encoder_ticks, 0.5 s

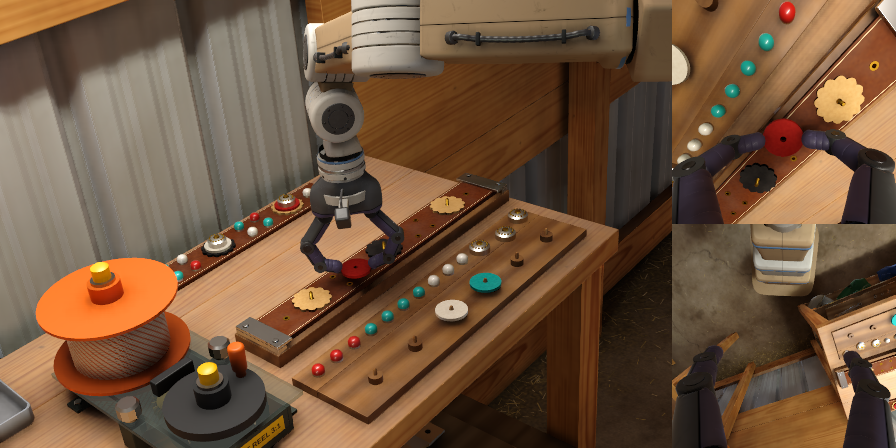R joints 136 -11 -98 92 -70 44 107, 284 16 303, 0 0 -100, 0 100 0, 126, tips 0 -74 146, 0 74 147. L joints 99 62 -123 75 -66 10 -8, 369 538 50, -1 -1 -100, 38 93 -1, 34, tips 0 25 130, 0 -26 130. Torso joints 579. Base. Camera -618 887 717, 83 -28 -49, -37 -92 -11
3591,1926,928,3089,1256,2544,3265,126,0,-74,146,0,74,147,3170,2755,650,2901,1294,2166,1953,34,0,25,130,0,-26,130,579,0,0,2048

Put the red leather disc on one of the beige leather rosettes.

3590,1928,928,3091,1256,2543,3265,126,0,-74,146,0,74,147,3138,2737,607,2695,1324,2262,1817,19,0,23,129,0,-22,129,580,0,0,2048
